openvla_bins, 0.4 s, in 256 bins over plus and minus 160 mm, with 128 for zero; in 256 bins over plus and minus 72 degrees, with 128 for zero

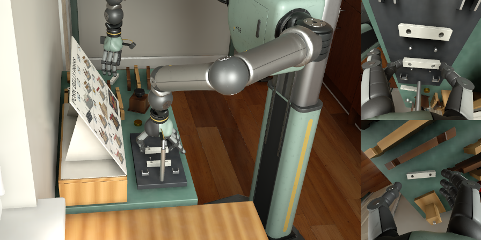R -283 -225 2164, -7 85 53, -23 50 -83, 84, tips 0 -52 145, 23 50 147, 0 50 147, -23 50 147. L -79 95 1732, -8 70 71, -99 5 -16, 74, tips 0 48 145, 23 -87 141, 0 -44 147, -23 -78 145. Base. Camera 1078, 6 -83 -55

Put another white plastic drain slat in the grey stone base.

128 128 128 128 128 128 172 128 128 128 128 128 128 128 128 128 128 128 128 128 131 130 128 128 128 120 128 128 128 128 128 128 128 128 128 128 128 128 128 128 128
